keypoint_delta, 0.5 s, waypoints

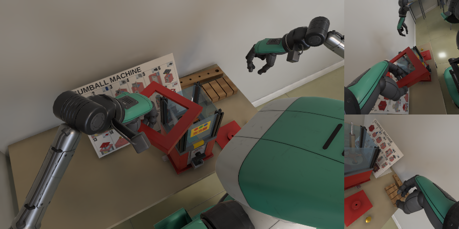R 296 609 598, -2 100 0, -82 -2 58, 14, tips 15 32 124, 23 61 126, 6 61 125, -10 40 66, -21 39 60. L -66 506 296, 2 100 2, -55 3 -83, 21, tips 15 -29 124, 24 -66 125, 5 -66 125, -10 -43 56, -22 -42 51. Base. Camera 925, 1 83 56, 100 -1 0

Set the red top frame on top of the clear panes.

R500501500504499498496499503t500500500i500501500m500500500r500500500l500500500 L558543606507500523507499481t502474490i498516495m500514494r500501500l500500500 B500500500
